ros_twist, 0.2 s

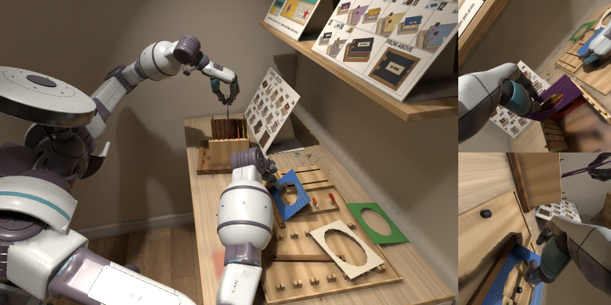R 777 112 75, 69 5 -72, -4 100 3, 27, tips 24 25 133, 25 91 135, 9 54 93. L 649 407 269, 13 16 -98, -97 21 -9, 0, tips 22 -47 153, 30 -66 154, 6 -65 154. Base. Camera 501 -715 746, 11 83 -54, 99 -16 -5

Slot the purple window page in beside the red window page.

right_twist: {linear: {x: 0.000, y: 0.000, z: 0.000}, angular: {x: 0.00, y: 0.00, z: 0.00}}
right_gripper: {position: 0.027}
right_thumb: {thumb_x: 0.000, thumb_y: 0.000, thumb_z: 0.000}
right_index: {index_x: 0.000, index_y: 0.000, index_z: 0.000}
right_middle: {middle_x: 0.000, middle_y: 0.000, middle_z: 0.000}
left_twist: {linear: {x: 0.000, y: 0.000, z: -0.019}, angular: {x: 0.00, y: 0.00, z: 0.00}}
left_gripper: {position: 0.000}
left_thumb: {thumb_x: 0.000, thumb_y: 0.000, thumb_z: 0.000}
left_index: {index_x: 0.000, index_y: 0.000, index_z: 0.000}
left_middle: {middle_x: 0.000, middle_y: 0.000, middle_z: 0.000}
cmd_vel: {linear: {x: 0.000, y: 0.000}, angular: {z: 0.00}}
